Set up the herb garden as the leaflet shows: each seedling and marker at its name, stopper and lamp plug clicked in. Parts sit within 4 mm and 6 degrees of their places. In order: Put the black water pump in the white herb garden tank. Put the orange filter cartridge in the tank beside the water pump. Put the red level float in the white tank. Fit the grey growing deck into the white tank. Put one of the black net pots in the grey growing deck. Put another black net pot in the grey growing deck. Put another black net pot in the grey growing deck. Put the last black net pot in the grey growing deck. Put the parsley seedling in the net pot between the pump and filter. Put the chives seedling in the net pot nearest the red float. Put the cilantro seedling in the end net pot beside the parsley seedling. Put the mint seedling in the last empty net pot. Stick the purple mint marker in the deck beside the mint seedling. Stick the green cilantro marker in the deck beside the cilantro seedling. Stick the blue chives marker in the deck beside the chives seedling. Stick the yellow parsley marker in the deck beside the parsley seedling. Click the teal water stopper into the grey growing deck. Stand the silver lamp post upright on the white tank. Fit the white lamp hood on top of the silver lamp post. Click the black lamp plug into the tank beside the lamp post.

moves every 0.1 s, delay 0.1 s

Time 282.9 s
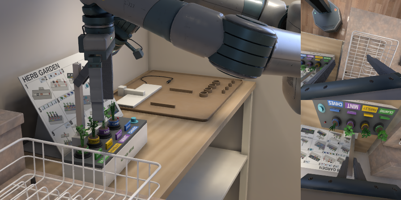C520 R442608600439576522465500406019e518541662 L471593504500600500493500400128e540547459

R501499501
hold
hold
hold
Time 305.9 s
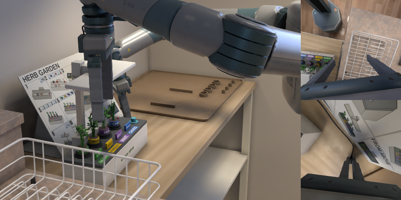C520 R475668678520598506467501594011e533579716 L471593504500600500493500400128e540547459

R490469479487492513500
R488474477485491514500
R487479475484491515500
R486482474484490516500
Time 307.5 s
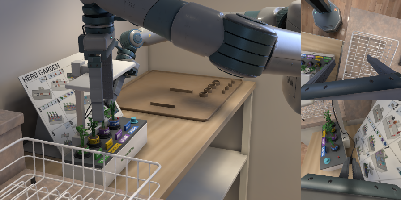C520 R459643646468574440424518563011e551589734 L471593504500600500493500400128e540547459

R490484475484490516500
R490484475483491516500
R491485475483491516500
R491486475484491517500
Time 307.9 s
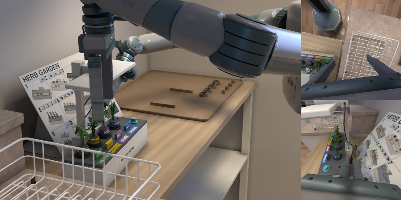C520 R455638637464555425415513550011e552599733 L471593504500600500493500400128e540547459

R492488477484491516500
R493492477485491515500
R494503479487493513500
R493515478490495510500
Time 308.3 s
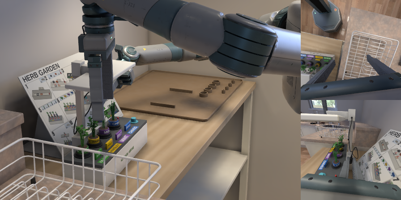C520 R452634629465534413408506539011e552612727 L471593504500600500493500400128e540547459

R491520472494497507500
R489519465
R488514463
R489510466
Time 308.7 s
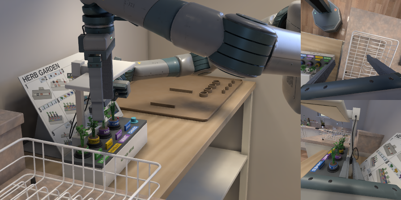C520 R450639622467523408406501534011e549624717 L471593504500600500493500400128e540547459

R493505477
hold
hold
hold
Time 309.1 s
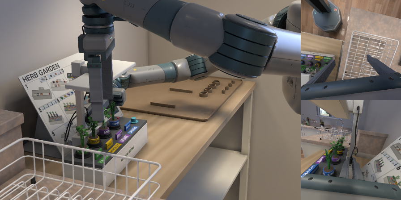C520 R446642612467522408406500534011e545625711 L471593504500600500493500400128e540547459

hold
hold
R501501499499500500500
R501503497
R501504496
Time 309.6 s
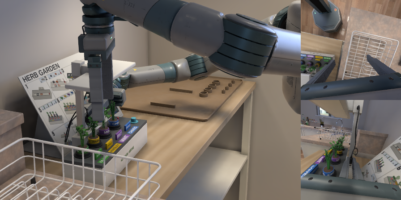C520 R446643612467522408406500534011e545626711 L471593504500600500493500400128e540547459

R500502497
R500501498
R500501499
R500501499
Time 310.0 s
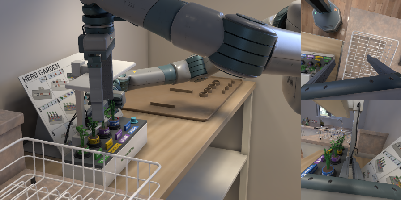C520 R445644610467522408406500534011e545627709 L471593504500600500493500400128e540547459

R500501499
R500501499
R500501499
R500502499
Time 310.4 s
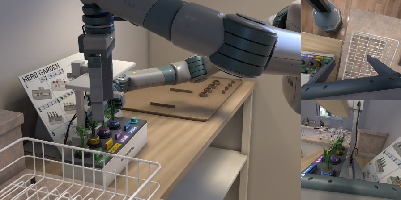C520 R445644610467522408406500534011e545627709 L471593504500600500493500400128e540547459

hold
R501503500
R501503500
hold
hold
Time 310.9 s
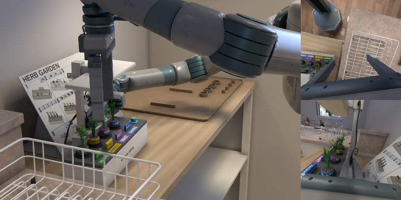C520 R445645610467521408406500534011e545628708 L471593504500600500493500400128e540547459

hold
R501505500
R501509500
R501512500
R501513500501500499500
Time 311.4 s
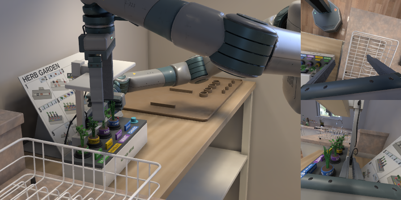C520 R445645610467521408406500534011e545628708 L471593504500600500493500400128e540547459

hold
hold
R501503500
R501499500
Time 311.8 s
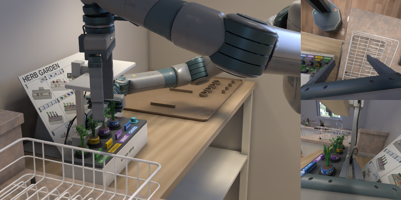C520 R445647610467520408406500534011e545629707 L471593504500600500493500400128e540547459

R501498500
hold
hold
hold
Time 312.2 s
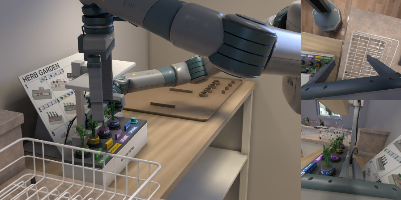C520 R445647610467522408406501534011e545628708 L471593504500600500493500400128e540547459

hold
R501500501
hold
R501500501500500500512
R501500501500500500500
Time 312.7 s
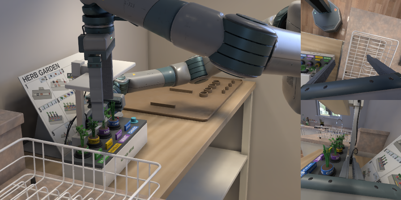C520 R445647610467522408406501534011e545628708 L471593504500600500493500400128e540547459

hold
hold
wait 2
R505496511
R509493522e508495516
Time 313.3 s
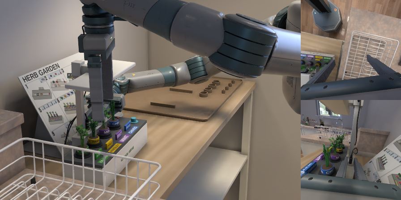C520 R445647610467522408406501534023e545628708 L471593504500600500493500400128e540547459

R514488535e514492525
R517484543e517490530
R519479549e521488532
R520477553e523486534
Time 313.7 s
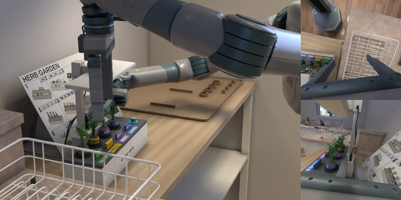C520 R448644619467522408406501534023e549626715 L471593504500600500493500400128e540547459

R520473554
R521471554
R520468553
R520467551
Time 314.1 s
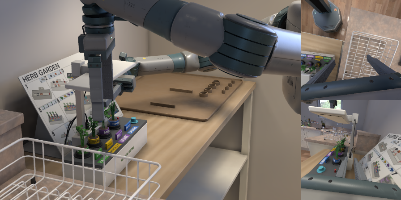C520 R455636636467522408406501534023e558621728 L471593504500600500493500400128e540547459

R518470544
R514474535
R509483522
R505491511
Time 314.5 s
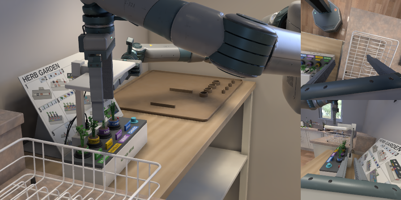C520 R460627651467522408406501534023e565615736 L471593504500600500493500400128e540547459

hold
hold
hold
hold
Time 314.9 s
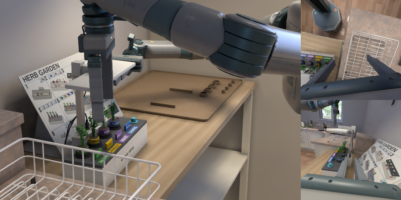C520 R461624655467522408406501534023e566613738 L471593504500600500493500400128e540547459

hold
hold
hold
hold
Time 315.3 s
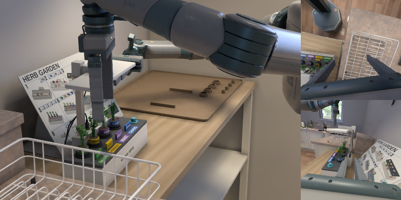C520 R461624655467522408406501534023e566614738 L471593504500600500493500400128e540547459

hold
hold
hold
hold
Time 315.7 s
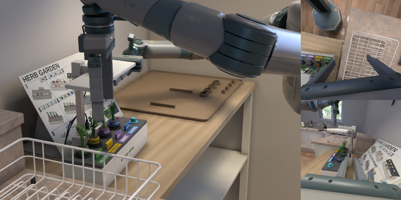C520 R461624655467522408406501534023e566614738 L471593504500600500493500400128e540547459

done
